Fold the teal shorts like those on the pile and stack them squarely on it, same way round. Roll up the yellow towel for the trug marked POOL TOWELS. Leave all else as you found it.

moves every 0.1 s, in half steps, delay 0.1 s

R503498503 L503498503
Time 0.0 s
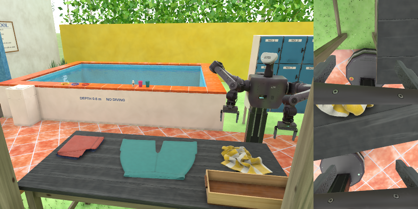C519 R647674642500600500404500527110e630573710 L731686590500600500404500527110e799598615

R493490502499504501500
R477478504496508504500
R465466505495512506500
R459460506495516506500
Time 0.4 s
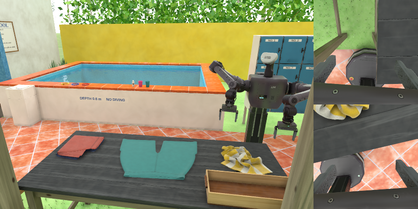C519 R643671643498600498405499531110e629573712 L731685590500600500404500527110e799598615

R453456506493518507500
R449452507493520507500 L503500500
R445448506492520509500
R442446506492522509500e511488527
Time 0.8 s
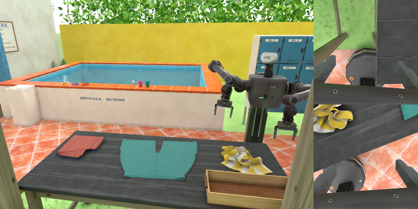C519 R632661643493600493410497544110e629573720 L731686590500600500404500527110e799598615

R438444508492524509500e522474523
R437440509490524510500e525472520
R435438508490524510500
R432436508490524510500
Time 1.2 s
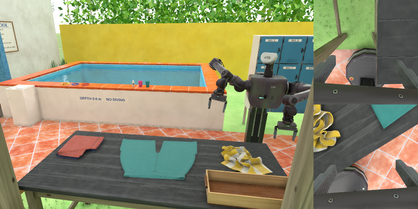C519 R618648645485598488420495560110e633569727 L731686590500600500404500527110e799598615

R431438509490524510500
R431438509490526510500
R434436509490526510500
R434436509490524510500
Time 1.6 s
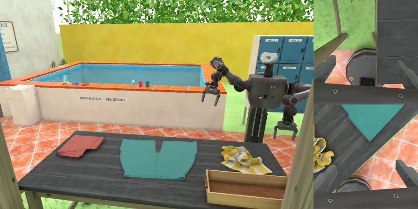C519 R602635646475596485433495574110e635567730 L731686590500600500404500527110e799598615

R437440509490524510500
R439442509490524510500
R441444508492522509500
R444446508492520509500
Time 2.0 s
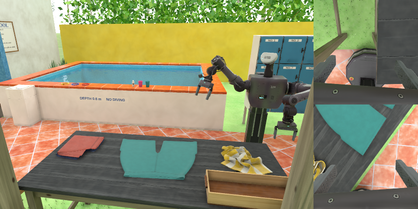C519 R587622648466593483448496586110e638564729 L731686590500600500404500527110e799598615

R449452507492520509500
R454454509493518507500
R459460508495516506500
R466464507496514507500
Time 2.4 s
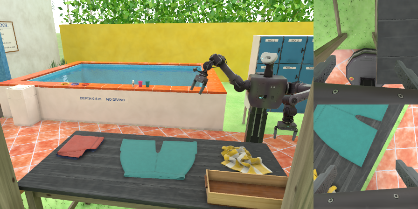C519 R575612649459590484461499592110e640562726 L731686590500600500404500527110e799598615

R477474504497508506500
R492488503497504503500
hold
hold
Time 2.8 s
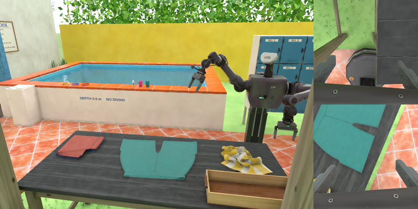C519 R571608650456588485467500594110e641561723 L731686590500600500404500527110e799598615

hold
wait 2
R506496503
R507496504
hold
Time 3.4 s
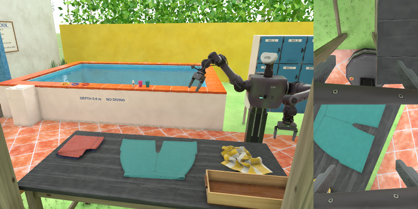C519 R571607650456588484467500594110e641561723 L731686590500600500404500527110e799598615

hold
hold
hold
R504488501e504486490 L503488503e496492499
R504472501e504470490 L503472503e496476499
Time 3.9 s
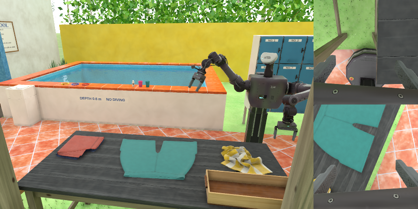C519 R571607650456588484467500594110e641561723 L731685590500600500404500527110e799598615

R503456503e501460490 L503458503e494462500
R504448504e502456489 L503450503e494456500
R503450503e501458487 L501450501e494458500
R503456503e500460489 L503456500e494462500
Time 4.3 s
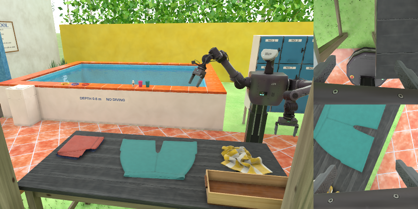C519 R571597650456588484467500594110e642552723 L731676590500600500404500527110e799590615

R503462500e498462490 L503462500e496464499
R504468501e494464495 L501468501e496466499
R503480503e494474497 L501482501e494476497
Re496490496
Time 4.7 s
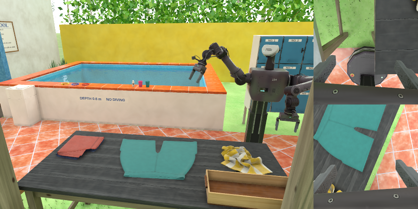C519 R571590650456588485467500594110e642544723 L731668590500600500404500527110e799581615

hold
hold
hold
hold
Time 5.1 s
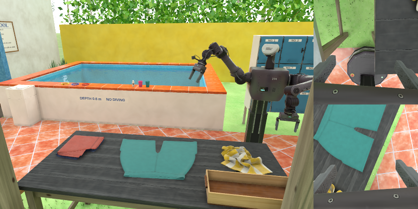C519 R571590650456588484467500594110e642543723 L731668590500600500404500527110e799580615

B500498500
B501493500
B503487500
B504481500
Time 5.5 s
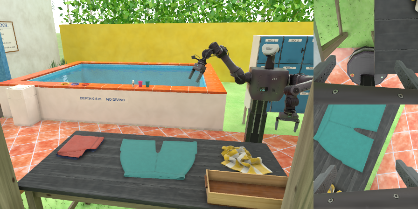C519 R570589650455588484467500594110e640542724 L730668590500600500404500527110e797580615

B505476500
B506470500
B507465499
B507460499
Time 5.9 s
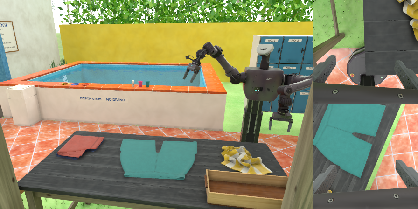C519 R558590651456588485467500594110e630543724 L718668591500600500404500527110e787580616

B508456500
B509453500
B510450500
B510447499
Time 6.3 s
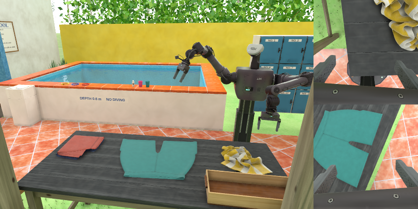C519 R537590653456588485467500594110e610543726 L697668593500600500404500527110e767580617

B511444500
R503498503 B511442500
B511442500
L503498503 B511442499
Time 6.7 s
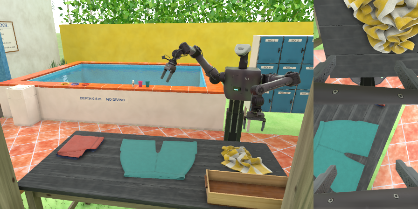C519 R511590655456588485467500594110e585543728 L671668595500600500404500527110e742580619

B511442499
B511442500
B511444500
B511447499
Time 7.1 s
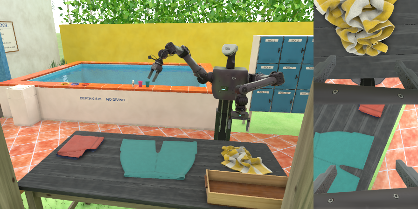C519 R485590658456588485467500594110e559542731 L645668597500600500404500527110e716580622

B510450499
B509452500
B508456500
B508461500
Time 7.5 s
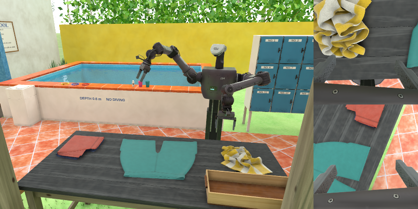C519 R463590660456588485467500595110e536542733 L622668599500600500404500527110e693580623

B507465500
B506470500
B504476500
B503481499
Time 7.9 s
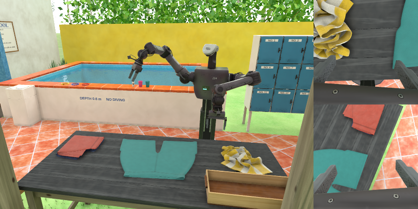C519 R447590661456588485467500595110e520542734 L607668600500600500404500527110e677580625

B502487500
B502493500
B502496499
B505493494
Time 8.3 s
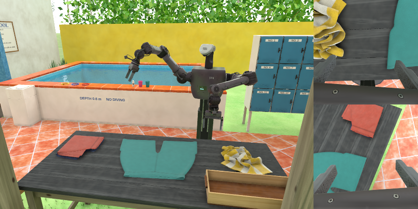C519 R443590662456588485468500595110e514542735 L602668601500600500404500527110e671580625

B511486487
B518478479
B524470472
B529463467
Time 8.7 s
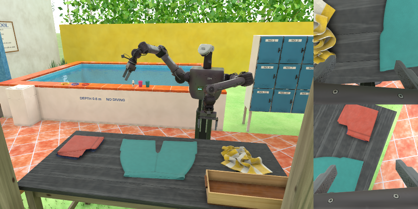C519 R433589667454588487472500596110e507542735 L589668598499600500405499532110e659580621

B533457462
B536453458
B538450455
B539448453
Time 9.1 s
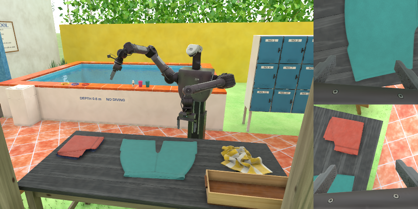C519 R402590681454588493484500599110e487543740 L549668595500600500410500543110e625580609

B539447452
B539447453
B538449455
B536453457
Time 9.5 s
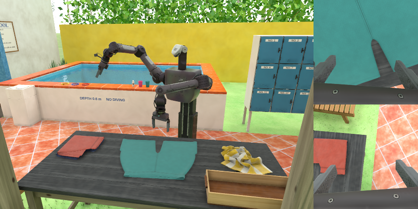C519 R369590705453588499499500600110e462543751 L502668597500600500417500556110e580580600

B533457460
B529463466
B524469472
B519476478
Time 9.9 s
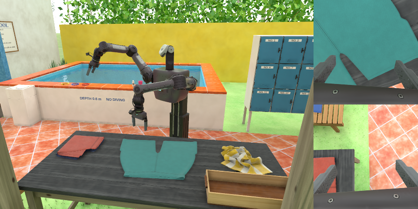C519 R346590726453588505510500599110e444542762 L466668604500600500424500565110e542580597

B513483484
B507491492
hold
hold
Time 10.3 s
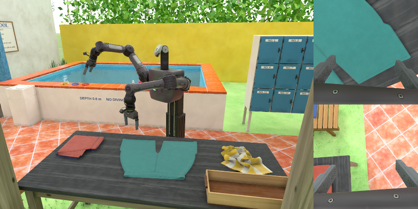C519 R339590734454588507514500599110e436542767 L453668607500600500427500568110e526580598

hold
hold
hold
hold
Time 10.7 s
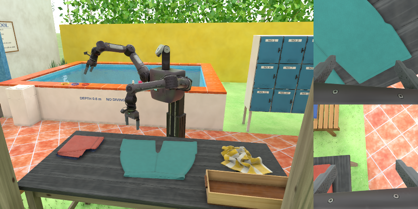C519 R340589734453588507514500599110e436542767 L455668607500600500427500568110e526580598

hold
hold
hold
hold
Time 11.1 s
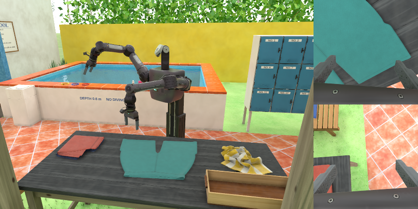C519 R339590734454588507514500599110e436542767 L454668607500600500427500568110e525580598

hold
R500502506
R502502513499502499500
R506502520496504499500
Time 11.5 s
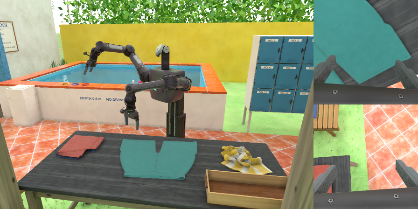C519 R339590735454588507514500599110e436543767 L454668607500600500427500568110e525580598

R509502525494504500500
R510506531494504500500
R508510538494506497500
R508514541493506496500e503510520
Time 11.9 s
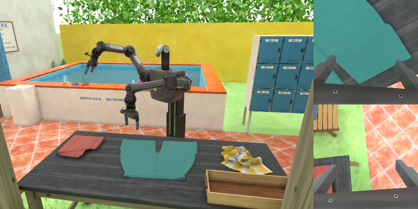C519 R340592741454589504518504598110e436545772 L454668607500600500427500568110e525580598

R510520542491508497500e507512528
R513524545490508496500e505520532
R516530545489508495500e503526535
R517536543487506493500e503530538
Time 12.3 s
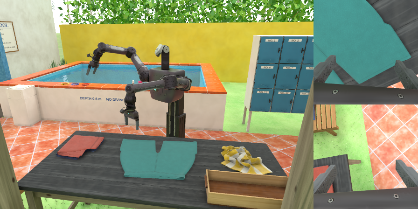C519 R342597750458591500523511597110e438548779 L454668607500600500427500568110e525580598

R520544538484506493500e501534540
R521550530483504492500
R521556522484502491500
R523562511484502491500
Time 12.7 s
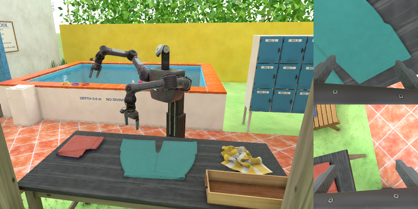C519 R345608758463592490528521594110e440556789 L454668607500600500427500568110e525580598

R524566498483500489500
R525566485483496489500e488558527
R526568472483494489500e482566525
R525566458481492488500e481564518
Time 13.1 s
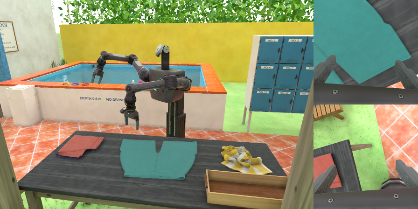C519 R350623756470593478528531591110e440568797 L454668607500600500427500568110e525580598

R528562441481488488500e475562509
R532558428483484489500e473562505
R533552415483482492500e470558497
R535544407484480493500e467560491
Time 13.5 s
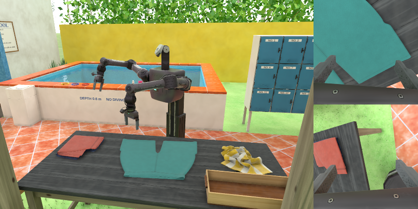C519 R355637742481591462522541588110e436581800 L454668607500600500427500568110e525580598

R539536397487476493500e460556482
R544530388489472495500e455546472
R549524387490468496500e452542463
R553514385493466499500e452532461
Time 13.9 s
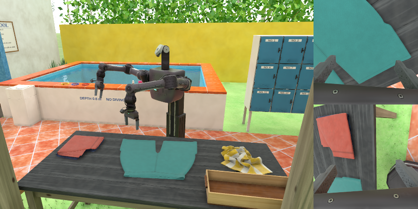C519 R363645719494587451507549587110e428593797 L454668607500600500427500568110e525580598

R558508388496466502500e453522453
R562502393497466503500e455516452
R563496403497464506500e456512451
R562492413500464508500e460496449 Le494500503
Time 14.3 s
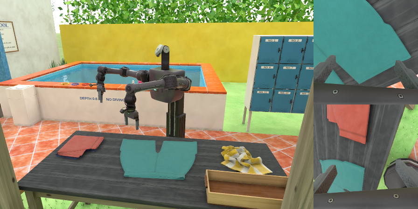C519 R376647694507586449484551584110e419598788 L454668607500600500427500568110e525580598

R560488422503466511500e464484447 Le494502503
R563480424506464517500e466472443
R563478430509464520500e467462442
R551480449508470518500e477462448
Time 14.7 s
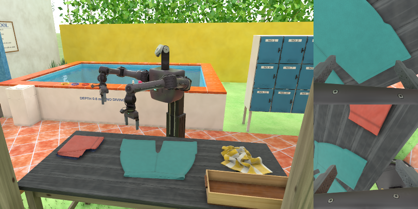C519 R388645678511588454458546578110e412596778 L454668607500600500427500568110e525580598

R543486466509474517500e484460458
R536484476511476518500e489454459
R526484484511480518500e493454463
R522486491511482518500e496460469
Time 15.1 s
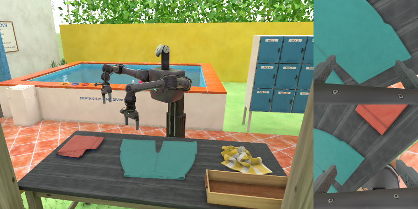C519 R396641670507593463438533571110e408587769 L454668607500600500427500568110e525580598

R518486492511484518500e499458472
R513488498511488518500e503456473
R509488503509490517500e506458479
R506488505509490517500e508462483
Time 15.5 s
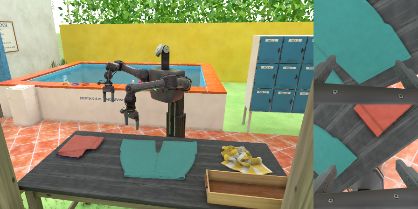C519 R399639669497596471427518566110e408578763 L454668607500600500427500568110e525580598

R504488507509492514500e508464483
R500488508507494512500e509468487
R500490508506496511500e510472490
R500492508506496508500e507478487
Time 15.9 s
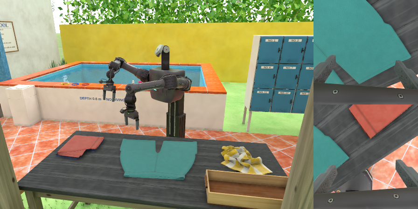C519 R398637671489597476422506562110e410570761 L454668607500600500427500568110e525580598

R500492506504498507500e505482489
R502494504503500506500e504486490
R502496504
R501496501501498501500
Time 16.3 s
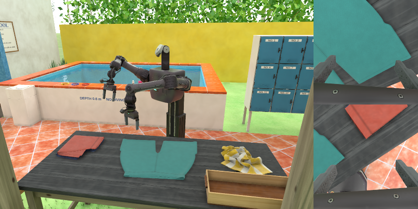C519 R398636672485597479421501561110e412566760 L454668607500600500427500568110e525580598

R503498500
hold
hold
R513516495501496499496 L502510483496496502496e494500503
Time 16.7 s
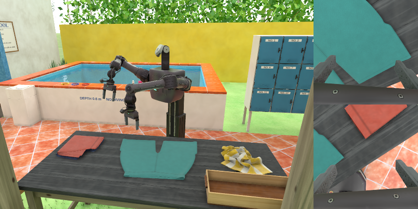C519 R398636672485597480420500561110e412566760 L454668607500600500427500568110e525580598

R521536489503492500491 L500520465494490503491e497496503
R525548485506490500500 L500526453493486504500e497504500
R528554482506488497484 L500530445490486505484e497514497
R530560479506486497500 L499534439489484506500e496520496
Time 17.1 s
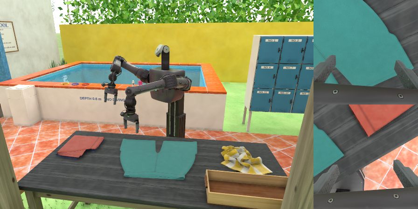C519 R402644670487597482417499556095e411566757 L453673599498600495422502562110e525580598

R533566479506484497493 L499536434486482506484
R536570479507484498500e481526447 L499538431486482506500
R537574478507484498493 L499540428486480506493
R539578476506482497500 L497542424486480506500e493544496
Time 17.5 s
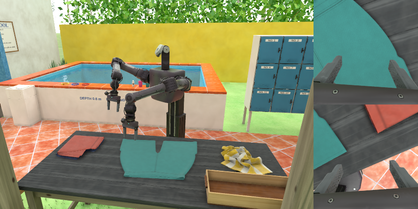C519 R409660665490598486411498545081e408569747 L452682584496599485414504551081e525584597

R539578476506482497493 L499544422486480506493e491546497
R539578476508482497500 L500544424485480508500e490552499
R539578476508482497492 L497542424485480508492e487562502
R537576478507482498500 L499540425485480508500
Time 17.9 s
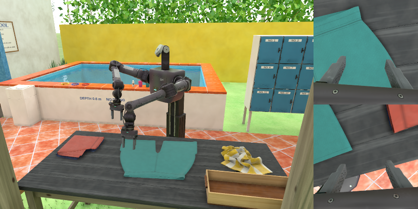C519 R417678659495599491405498532066e406574733 L451692566494596474407504536067e524594596

R536574479507484498494 L499540428486480506494e485564513
R535572480506484497500e502552439 L498538432486480506500e479570519
R532568481506484497495e502558448 L503538435487482505495e471558525
R531562482506486497500 L501532441489484506500
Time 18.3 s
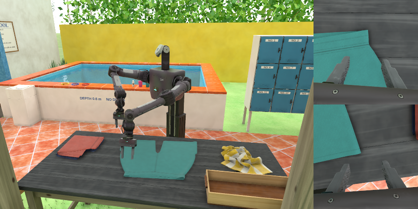C519 R424694654498600496402499520054e406583718 L451701550495593463402503521054e521608598

R528554482504486498496 L498528446489484506496
R524546486504488498500 L498524455490488505500
R520540491503492500500 L500520465492490503500
R511522497500496500500 L504508481494494503500
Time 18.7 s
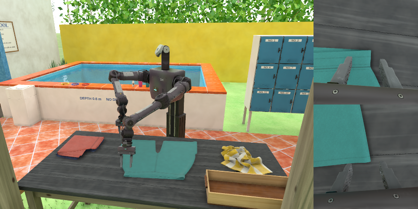C519 R430706650500600500401500510050e408592708 L450708538497590457400501510050e512616605

R503506500500498500500
hold
hold
hold
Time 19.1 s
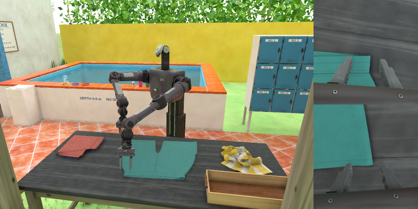C519 R430709650499600500400499508050e409594705 L450709536496589455400500508050e507620612

R501498501
hold
R500498503
R499498504
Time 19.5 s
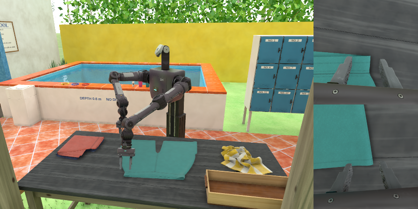C519 R430708649500600500400500508050e409594705 L450709536496589455400500508050e507620612

hold
L507496507
hold
hold
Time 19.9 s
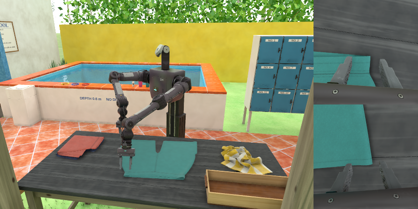C519 R430708650499600500400500508050e409594706 L450709536496589455400500508050e507620612

R501506501 L506500505499500501500
R503514500 L509508505
R504520501 L512516508
R504522501 L512520508e496516510
